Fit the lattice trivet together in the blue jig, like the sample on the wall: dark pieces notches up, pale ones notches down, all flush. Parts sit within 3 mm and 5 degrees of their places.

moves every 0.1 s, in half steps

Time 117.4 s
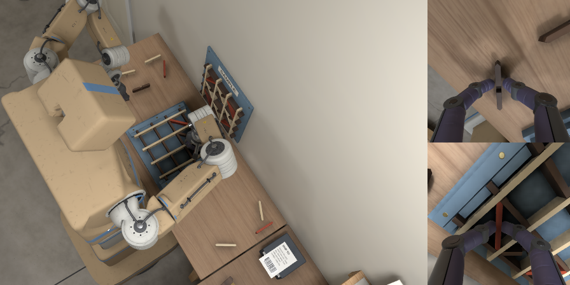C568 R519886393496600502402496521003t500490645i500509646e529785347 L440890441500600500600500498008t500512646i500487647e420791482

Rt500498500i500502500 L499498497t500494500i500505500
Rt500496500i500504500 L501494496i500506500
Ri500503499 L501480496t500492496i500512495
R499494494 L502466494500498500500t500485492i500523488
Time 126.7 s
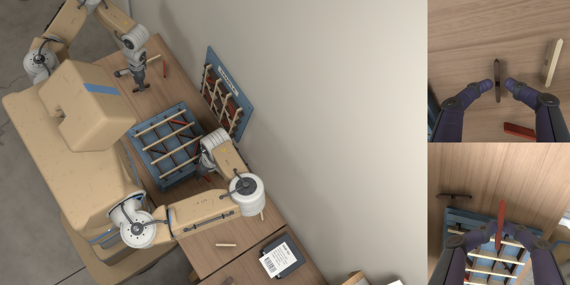C568 R524865363495600499435495424002t500492645i500510646e546770318 L461885459500600499455500589015t500516646i500484646e422785482

R411504544502462504500
R408510544502460504500
R408514540502460504500
R410518538505460503500
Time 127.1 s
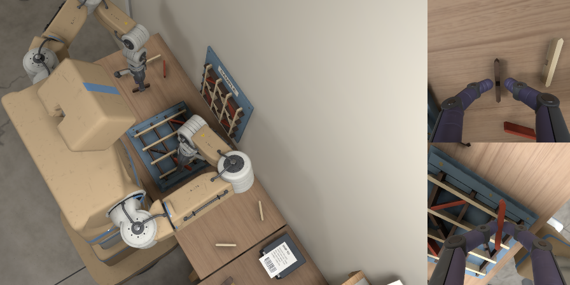C568 R505868372493600498459495409002t500492645i500510646e539772334 L461885459500600499455500589015t500516646i500484646e422785481

R418528529505464503500
R431542521503466502500
R453546509503472502500
R477542502503478502500
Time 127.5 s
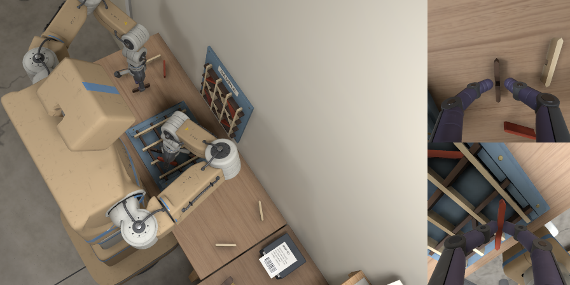C568 R493876376491600498480496402002t500492645i500510646e532779345 L461885459500600499455500589015t500516646i500484646e422785481

R495528497502488501500
R498512496502494501500
hold
hold
hold
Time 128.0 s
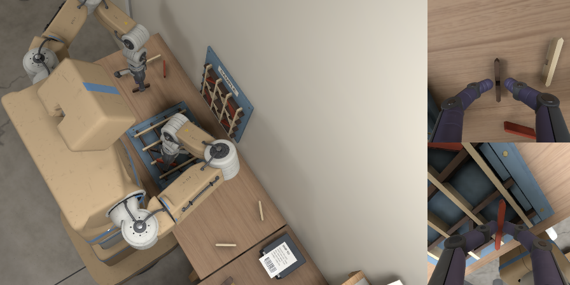C568 R492879376491600498485497401002t500492645i500510646e531782345 L461885459500600499455500589015t500516646i500484646e422785481

hold
R501498496
R503498495 L501496496
R502498494 L502496494
R501498496
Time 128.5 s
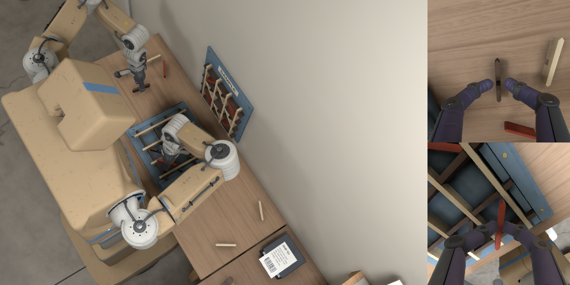C568 R493879376491600498485497401002t500492645i500510646e532782345 L461885458500600499455500589015t500516646i500484646e423785481

hold
hold
hold
R499498497 L499500497
R501500498502500501500 L499506497
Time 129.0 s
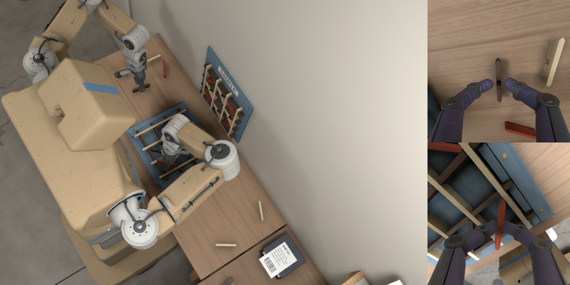C568 R493879376491600498485497401002t500492645i500510646e532782345 L461885458500600499455500589015t500516646i500484646e423785481

L499510497
R503500499502498501500 L499508497
R502504497 L498504496
R502508497 L498502496
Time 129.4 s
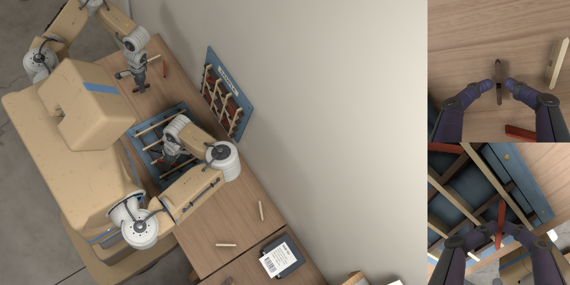C568 R493880376490600499486498401002t500492645i500510646e532782344 L461887458500600500455500590015t500516646i500484646e423787481

R501506496 L499502497
R502502497499500497500 L499502497
R499502497498500492500 L499502497
R497504498497500486500 L499502497
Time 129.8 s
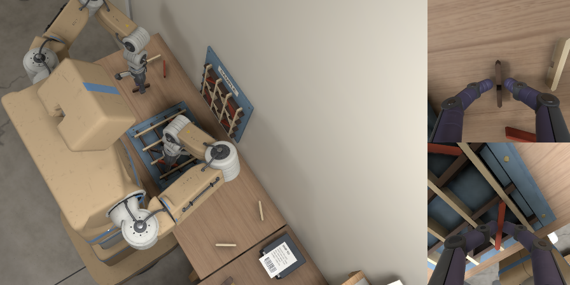C568 R494882376492600499486498401002t500492645i500510646e531783345 L461888458500600499455500589015t500516646i500484646e423787481

R495504497497500486500 L499502497
R497504498 L499502497
R497506498 L499502497
R499510497
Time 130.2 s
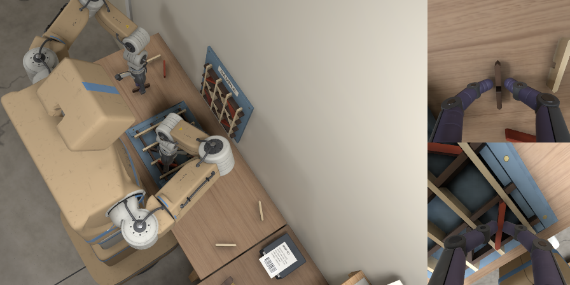C568 R493883376498600497485497401002t500492645i500510646e528784349 L461889458500600499455500589015t500516646i500484646e424788481

R499510497
R499510497 L499498497
R499508497 L499500497
R499504497
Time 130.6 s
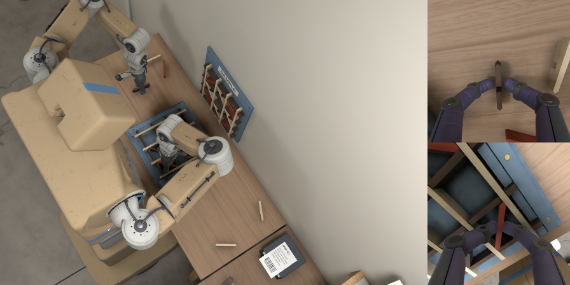C568 R493886376498600497485497401002t500492645i500510646e527786349 L461890458500600499455500589015t500516646i500484646e424788481

R499500497
hold
hold
Rt500510495i500483492 L498498496t500494500i500504500
Rt500501500i500498500
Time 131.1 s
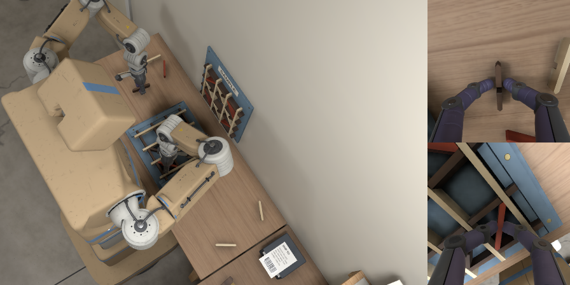C568 R493886376498600497485497401002t500492645i500511646e527786349 L461890458500600499455500589011t500513646i500486646e424788481

Rt500498500i500502500 Lt500494500i500504500
Rt500496500i500504500 L499494497t500494500i500505500
L499486497t500499500i500501500
R499496497 L499476497t500492496i500512495
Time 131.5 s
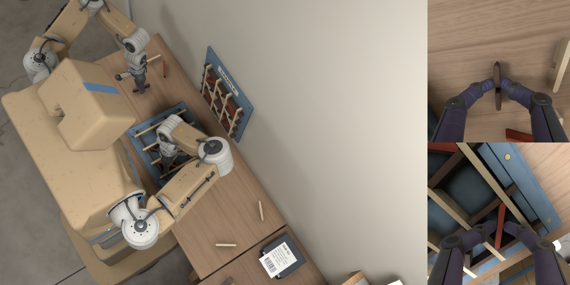C568 R493886376498600497485497401010t500488645i500514646e527786349 L461888458500600499455500590005t500510647i500488647e423788481

R499484497t500497500 L503466492t500485491i500523487
R505470496 L508460484500504500500t500479488i500530482
R521462497500490500500t500497500 L515458467502512501500i500529483
R538466497500478500500 L524464453501520503500
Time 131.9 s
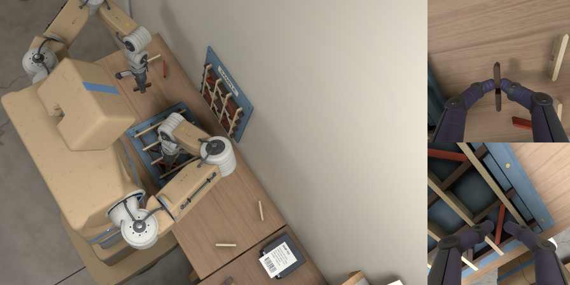C568 R496880376498600497490497401014t500484645i500515646e529782348 L463881454500600500460500592002t500508645i500489646e425784480

R557472494502468501500i500501501 L533472440499526504500
R568482495503466499500 L534480434499528504500e567490468
R574488497503464499500 L538486429498528503500e569490462
R575494495500464500500t500500501 L536490428498528503500
